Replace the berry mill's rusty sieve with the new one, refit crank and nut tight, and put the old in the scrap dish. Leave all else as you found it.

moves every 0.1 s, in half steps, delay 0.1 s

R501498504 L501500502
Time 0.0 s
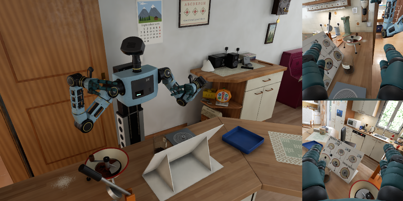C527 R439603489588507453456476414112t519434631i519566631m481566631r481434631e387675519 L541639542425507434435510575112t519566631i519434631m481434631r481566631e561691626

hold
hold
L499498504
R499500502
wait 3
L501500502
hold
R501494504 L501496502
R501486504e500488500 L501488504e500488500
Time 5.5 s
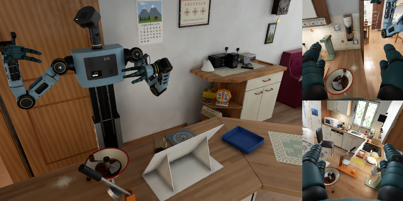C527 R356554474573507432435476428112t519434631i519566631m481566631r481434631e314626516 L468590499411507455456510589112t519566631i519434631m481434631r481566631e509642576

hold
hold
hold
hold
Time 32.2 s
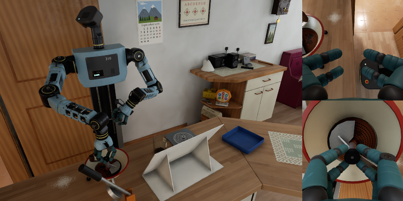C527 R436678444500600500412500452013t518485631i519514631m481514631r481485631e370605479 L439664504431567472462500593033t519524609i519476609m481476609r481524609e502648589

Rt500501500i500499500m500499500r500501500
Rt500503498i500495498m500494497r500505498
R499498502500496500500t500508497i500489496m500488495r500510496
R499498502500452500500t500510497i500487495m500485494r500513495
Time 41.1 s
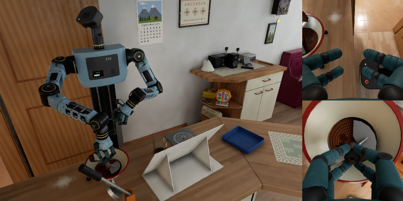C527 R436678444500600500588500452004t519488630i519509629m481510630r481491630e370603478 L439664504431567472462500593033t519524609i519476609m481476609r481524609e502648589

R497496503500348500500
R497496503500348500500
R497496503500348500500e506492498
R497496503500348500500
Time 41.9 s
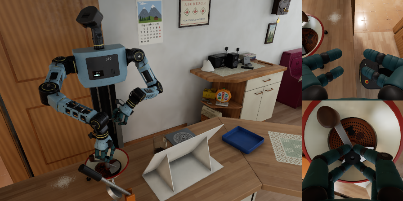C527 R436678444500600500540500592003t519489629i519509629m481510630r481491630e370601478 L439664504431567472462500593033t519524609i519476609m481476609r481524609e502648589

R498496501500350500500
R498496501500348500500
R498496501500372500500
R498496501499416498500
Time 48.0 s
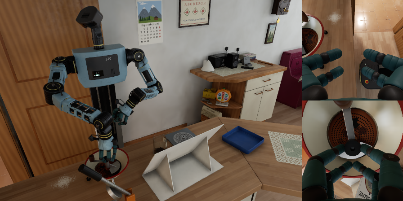C527 R441677443500600500514500599024t519480631i519521631m481508627r481492627e376602479 L439664504431567472462500593033t519524609i519476609m481476609r481524609e502648589

R492498525500360500500
R489498521500368500500
R490496515500402500500
hold
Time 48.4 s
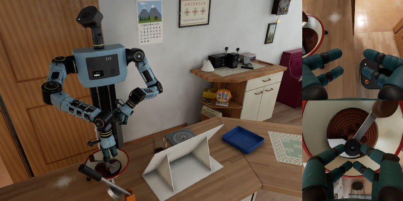C527 R440677446500600500442500582024t519480631i519521631m481508627r481492627e374601478 L439664504431567472462500593033t519524609i519476609m481476609r481524609e502648589

hold
R497498503
R499498502500498500500
hold
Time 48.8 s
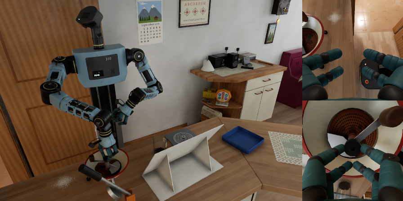C527 R440677447500600500430500571024t519480631i519521631m481508627r481492627e372601478 L439664504431567472462500593033t519524609i519476609m481476609r481524609e502648589

hold
hold
R499496502
R499492502
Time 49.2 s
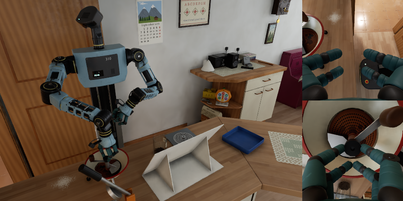C527 R440677447500600500430500571024t519480631i519521631m481508627r481492627e373601478 L439664504431567472462500593033t519524609i519476609m481476609r481524609e502648589

R499488502
R499488502
R499486502
R499486502
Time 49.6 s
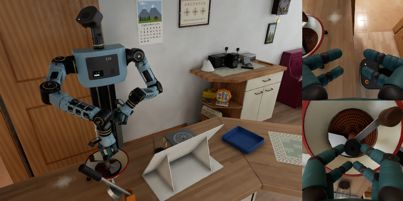C527 R440676447500600500430500571024t519480631i519521631m481508627r481492627e372600478 L439664504431567472462500593033t519524609i519476609m481476609r481524609e502648589

R499488502i499486495
Ri499486495
Ri499486495
Ri499486495
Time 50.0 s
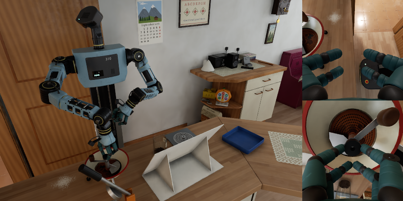C527 R440674447500600500430500571024t519480631i519521631m481508627r481492627e372599478 L439664504431567472462500593033t519524609i519476609m481476609r481524609e502648589

Ri499486495
Ri499486495
R497494505i498486495
R494478510i498486495
R486458518500502500500i498486495
R470454537500510500500i498486495
R452460560500522500500i498486495e430472494
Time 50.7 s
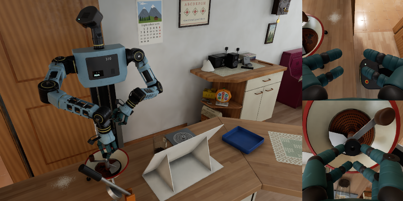C527 R439672448500600500430500571024t519480631i519521631m481508627r481492627e370598477 L439664504431567472462500593033t519524609i519476609m481476609r481524609e502648589

R430476587500550500500i498486495
R414490604502578499500i498486495
R399512610502598499500i498486495
R390532601504606501500i498486495
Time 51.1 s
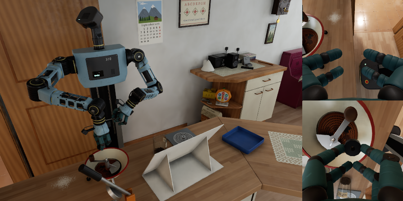C527 R430667459501600499447502585024t519480631i519521631m481508627r481492627e357595476 L439664504431567472462500593033t519524609i519476609m481476609r481524609e502649589

R388560577504610501500i498486495
R391582549504610501500i498486495
R397604519502610501500i498486495
R404616498502606501500i498486495e447536533
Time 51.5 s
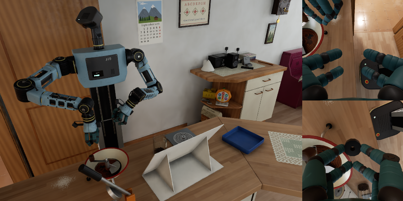C527 R413674472501600499503501600024t519480631i519521631m481508627r481492627e340598481 L439664504431567472462500593033t519524609i519476609m481476609r481524609e502649589

R418620487501586502500i498486495e467534525
R434620486500558500500i498486495
R458614490500532500500i498486495
R476604496i498486495
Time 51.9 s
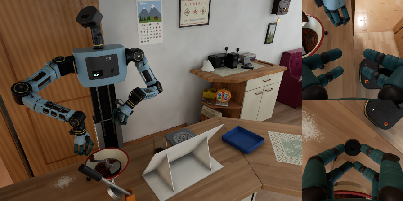C527 R399693470500600500551500586024t519480631i519521631m481508627r481492627e333604485 L439664504431567472462500593033t519524609i519476609m481476609r481524609e502648589

R491584498i498486495
R496564501i498486495
R501546502i498486495
R501534504t500506499i498489497
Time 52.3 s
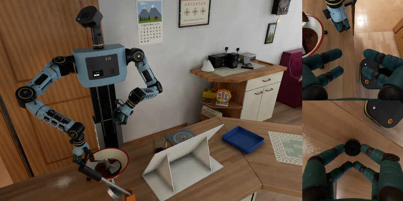C527 R396708469500600501556499583024t519480631i519521631m481508627r481492627e335610486 L439664504431567472462500593033t519524609i519476609m481476609r481524609e502648589

R499522504t500502500i499496499
Rt500499500i500501500m500501500r500499500
R501502502t500497499i500503500m500503500r500497500
Rt500495500i500505500m500506501r500494501
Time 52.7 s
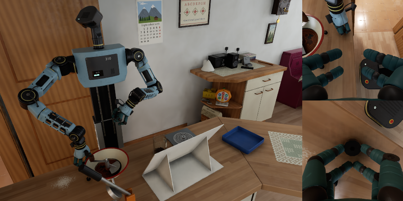C527 R396713469500600501556500583026t519479631i519521631m481508627r481492627e337612486 L439664504431567472462500593033t519524609i519476609m481476609r481524609e502648589

Rt500493500i500508500m500514503r500486503
Rt500496500i500505500m500515503r500486503
Ri500502500m500513503r500487503
Ri500499500m500508502
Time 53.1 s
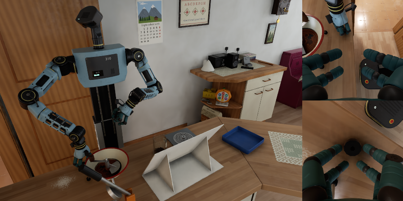C527 R396713469500600500556500583039t519473631i519528631m481518629r481482629e337612486 L439664504431567472462500593033t519524609i519476609m481476609r481524609e502648589

Rm500505501r500495501
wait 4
R502500501
hold
hold
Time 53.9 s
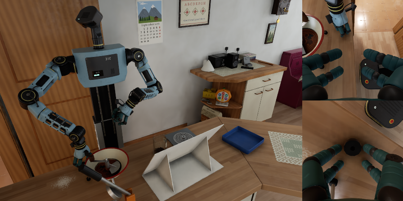C527 R396713469500600500556500583038t519473631i519527631m481527631r481474631e337612486 L439664504431567472462500593033t519524609i519476609m481476609r481524609e502648589

hold
R501474502
R501446502i500499500m500499500r500501500
R501408502t500503500i500494499m500494499r500506499
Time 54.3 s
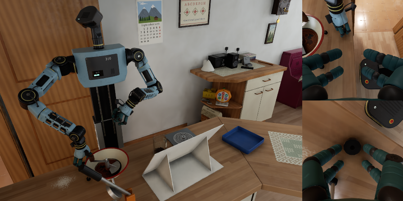C527 R396711469500600500556500583038t519473631i519527631m481527631r481474631e337612486 L439664504431567472462500593033t519524609i519476609m481476609r481524609e502648589

R502384501498506501500t500499500i500499500m500500501r500500501e465448499
R506374498499532502500t500503500i500495499m500495499r500505499e472446497
R508378498500562506500t500501500i500501500m500502500r500498500
R511390495501590510500t500501500m500501500r500499500
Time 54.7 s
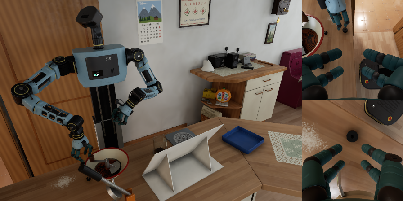C527 R397694469500600499563501578033t519474631i519524631m481524631r481476631e332605486 L439664504431567472462500593033t519524609i519476609m481476609r481524609e502648589

R513402494499606511500
R518412491497614511500
R524418488495618512500
R532426481493618512500e538486478
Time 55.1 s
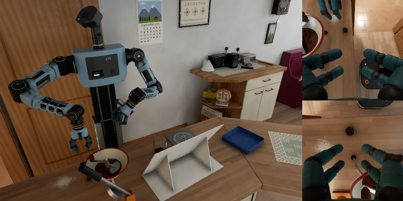C527 R399679468494600500595506532034t519475631i519525631m481525631r481475631e331600485 L439664504431567472462500593033t519524609i519476609m481476609r481524609e502648589

R543436474490618511500e554484471
R553448465489616511500e567490470
R560460461487616512500e575500472
R565472456485616512500e588502473
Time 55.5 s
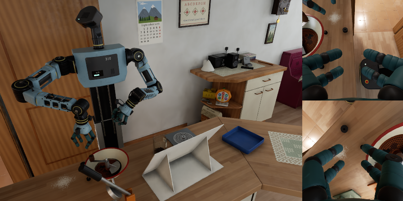C527 R405669463488599500594512468034t519475631i519525631m481525631r481475631e338598481 L439664504431567472462500593033t519524609i519476609m481476609r481524609e502648589

R567482455482616511500
R569490455480614511500
R569494455478614510500
R567498455478610510500
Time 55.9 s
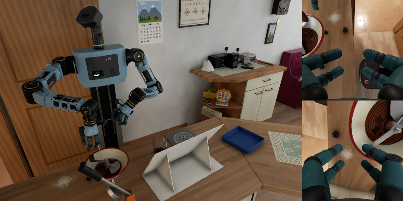C527 R416666455481598502555512418034t519475631i519525631m481525631r481475631e352599478 L439664504431567472462500593033t519524609i519476609m481476609r481524609e502648589

R565500456476604511500
R563504456480584509500
R558508460483560507500
R548516469488534503500
